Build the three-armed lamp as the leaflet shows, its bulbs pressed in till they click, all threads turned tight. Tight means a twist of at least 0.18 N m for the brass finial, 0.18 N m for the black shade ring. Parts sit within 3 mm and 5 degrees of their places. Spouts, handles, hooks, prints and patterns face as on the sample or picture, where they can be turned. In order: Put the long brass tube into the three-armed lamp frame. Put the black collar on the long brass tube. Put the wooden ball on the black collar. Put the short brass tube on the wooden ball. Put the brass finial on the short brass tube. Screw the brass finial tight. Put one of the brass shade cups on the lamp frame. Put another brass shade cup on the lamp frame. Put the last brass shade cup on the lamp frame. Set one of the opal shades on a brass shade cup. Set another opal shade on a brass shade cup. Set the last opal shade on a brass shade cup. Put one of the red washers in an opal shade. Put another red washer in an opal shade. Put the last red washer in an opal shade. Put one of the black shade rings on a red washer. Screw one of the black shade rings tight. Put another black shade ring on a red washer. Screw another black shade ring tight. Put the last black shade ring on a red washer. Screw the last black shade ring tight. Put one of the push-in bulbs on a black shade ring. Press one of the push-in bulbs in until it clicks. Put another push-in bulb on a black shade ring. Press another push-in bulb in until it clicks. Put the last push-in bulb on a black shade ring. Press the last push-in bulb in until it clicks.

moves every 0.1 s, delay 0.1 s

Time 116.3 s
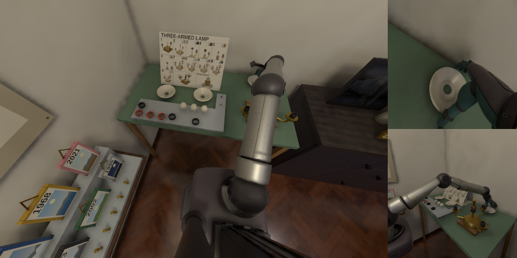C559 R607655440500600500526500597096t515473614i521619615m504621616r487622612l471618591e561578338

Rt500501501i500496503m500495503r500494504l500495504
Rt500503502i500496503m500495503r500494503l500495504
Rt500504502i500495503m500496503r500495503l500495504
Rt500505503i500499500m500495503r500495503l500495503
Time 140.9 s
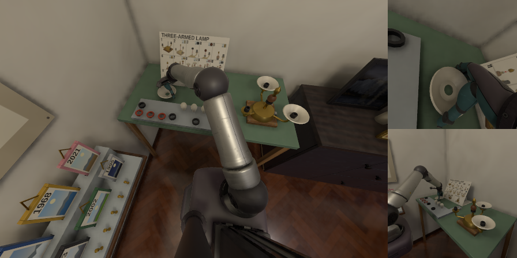C559 R452657415500600500426500567096t515473615i521614620m504607625r488608621l472599605e512565328

Rm500495500r500494500
Rt500501500i500499500m500499500r500498500
Rt500506503i500496502m500500501
Rt500511505i500494503m500498501
Rt500514506i500492503m500495501r500498501
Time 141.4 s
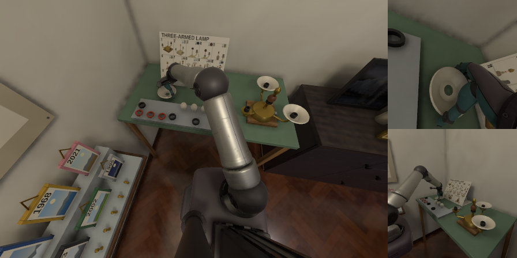C559 R452657415500600500426501567096t516475615i521612620m504604625r488604621l472602604e512565328

Rt499511505m500494501r500496501
Ri499491503m501493501
R501500499t497508503
R501496498r501495501
R501492498
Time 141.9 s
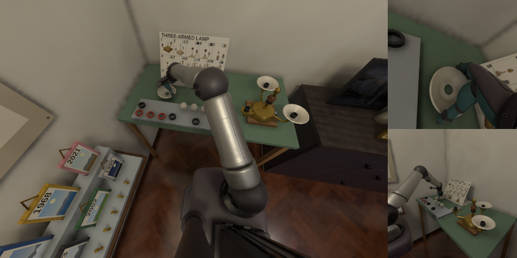C559 R453656415501600499426501567096t517478618i521612620m504604625r487604621l472602604e511565328

R502486498t496508502
R506482497
R519477491500499501500
R533474485t502506502m500499500r499500500
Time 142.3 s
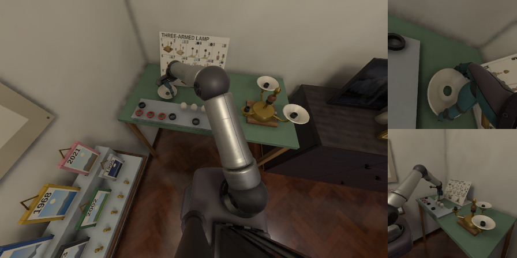C559 R453653414500600500426501567096t514484619i521606623m504598626r488600622l472602604e512563327

R546471479t502506502i500496502m500496499r499500500l500498501
R553472475t502508503i500495502l500497502
R551477476500500499500
R535485483
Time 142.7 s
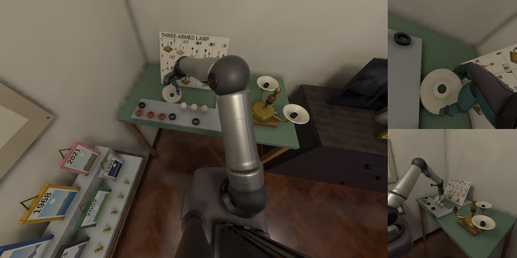C559 R466644409499600500426500567092t515491622i520602625m504595625r487600622l472600604e523552321

Rt500502500
Rt500503500i500496501m500495500l500499500
R501499499500500500500t500514504i500486501m500487499l500490503
Rt500515504i501486501m500487499l500489503
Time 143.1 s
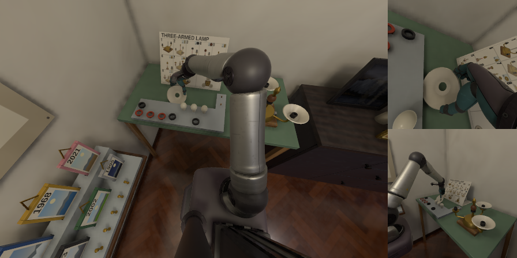C559 R475640405500600500426500567085t515496623i520599625m504593625r487600622l473597606e528547317

Rt500514503i501488500m500490500l500491502
Rl499497499
Rt500505500i500495500m500497500l499500498
Rt501504499i500496500m500497500l499499498
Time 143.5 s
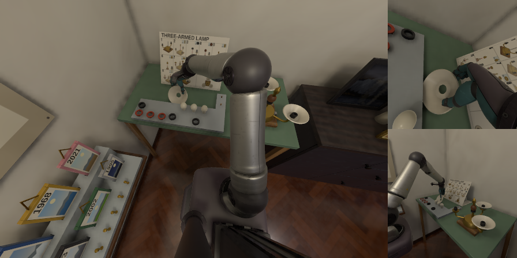C559 R475640405500600500426500567056t515511627i521585626m505579625r487600622l473583611e528547317

Ri500496500m500497500
Rt500503499i500496500m500497500l500498500
Rt500504498i500494499m500495499l500496500
Rt500506498i500491499m500493499l500493500
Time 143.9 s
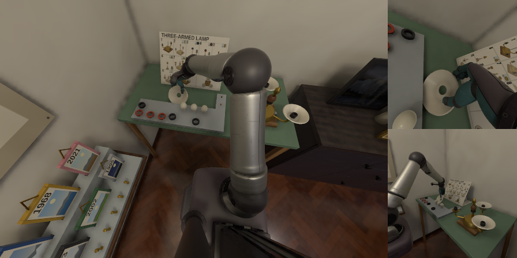C559 R475640405500600500426500567049t516515626i521582626m505576625r487600622l472582609e528547317

Rt500511497i500487498m500488499l500488500
Rt500510498i500489499m500489500l500489500
Rt500508498i500490499m500491500l500491500
Rt500506499i500492499m500493500l500493500
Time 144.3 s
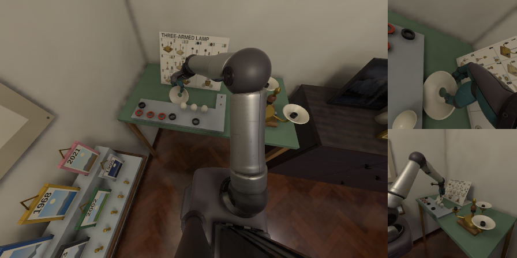C559 R475640405500600500426500567027t516526623i520571624m505565624r487600622l472570609e528547317

R501499499t500506499i500492499m500494499l500494500
Rt500505499i500493499m500494499l500494500
Rt500503500m500496500l500495500
R501500500t499494502i500499501r500501500
